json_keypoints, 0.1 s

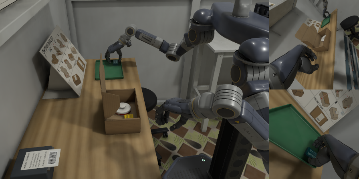R 496 -550 28, -1 -15 -99, 100 -2 -1, 46, tips 15 16 124, 21 77 125, 4 77 125, -13 78 122, -28 80 109. L 383 284 173, 28 -13 -95, -48 84 -26, 17, tips 15 -31 124, 21 -63 125, 4 -64 125, -13 -64 122, -28 -66 109. Base. Camera 595 849 678, -14 -84 -53, -99 16 0
{"right": {"points": [497.3, -531.7, 146.5, 463.1, -549.3, 28.1, 529.5, -550.8, 27.7], "thumb": [15.2, 15.7, 124.2], "index": [20.8, 77.4, 125.1], "middle": [4.0, 77.0, 125.2], "ring": [-12.9, 78.1, 121.8], "little": [-27.6, 79.8, 109.3]}, "left": {"points": [349.7, 299.7, 287.2, 373.9, 299.2, 168.2, 391.8, 267.9, 177.8], "thumb": [15.2, -30.9, 124.1], "index": [21.1, -63.0, 125.4], "middle": [4.2, -63.6, 124.8], "ring": [-12.8, -63.9, 121.8], "little": [-27.8, -66.2, 109.4]}, "base": [0.0, 0.0, 0.000]}

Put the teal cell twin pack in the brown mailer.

{"right": {"points": [499.3, -532.0, 145.6, 465.5, -549.6, 27.1, 531.5, -551.2, 27.0], "thumb": [15.5, 16.0, 124.3], "index": [21.3, 76.7, 125.5], "middle": [4.0, 76.8, 125.2], "ring": [-12.9, 78.0, 121.8], "little": [-27.6, 79.7, 109.3]}, "left": {"points": [349.9, 299.6, 287.2, 374.1, 299.2, 168.2, 392.1, 267.6, 177.9], "thumb": [15.2, -29.8, 123.9], "index": [21.1, -62.9, 125.0], "middle": [4.2, -62.8, 124.6], "ring": [-12.8, -63.9, 121.9], "little": [-27.7, -66.0, 109.4]}}
